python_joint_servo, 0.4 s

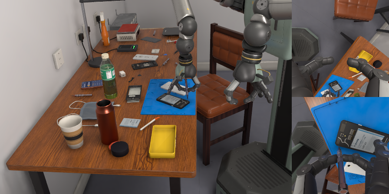R joints 116 21 -128 116 -57 13 -137, 444 -123 60, -5 -5 -100, 72 -69 0, 5, tips 0 -13 129, 23 81 144, 0 10 131, -23 81 144. L joints 137 55 -123 125 -77 14 -25, 473 287 217, 18 1 -98, 98 -2 18, 26, tips 0 23 129, 23 -102 129, 0 -21 131, -23 -102 129. Torso joints 631. Base. Camera 1066 996 770, -30 -81 -49, -92 39 -8
right.servo_j([2.028, 0.365, -2.243, 2.027, -0.997, 0.221, -2.388])
right.gripper.move(0.005)
right.move_thumb(0.000, -0.013, 0.129)
right.move_index(0.023, 0.081, 0.144)
right.move_middle(0.000, 0.010, 0.131)
right.move_ring(-0.023, 0.081, 0.144)
left.servo_j([2.388, 0.962, -2.153, 2.185, -1.341, 0.250, -0.442])
left.gripper.move(0.026)
left.move_thumb(0.000, 0.023, 0.129)
left.move_index(0.023, -0.102, 0.129)
left.move_middle(0.000, -0.021, 0.131)
left.move_ring(-0.023, -0.102, 0.129)
torso.move(0.631)
base.move(0.000, 0.000, 0.000)

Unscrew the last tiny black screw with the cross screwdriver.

right.servo_j([2.055, 0.329, -2.279, 2.037, -0.964, 0.209, -2.790])
right.gripper.move(0.000)
right.move_thumb(0.000, 0.008, 0.112)
right.move_index(0.023, 0.082, 0.144)
right.move_middle(0.000, -0.023, 0.098)
right.move_ring(-0.023, 0.082, 0.144)
left.servo_j([2.388, 0.961, -2.153, 2.184, -1.341, 0.251, -0.442])
left.gripper.move(0.027)
left.move_thumb(0.000, 0.024, 0.129)
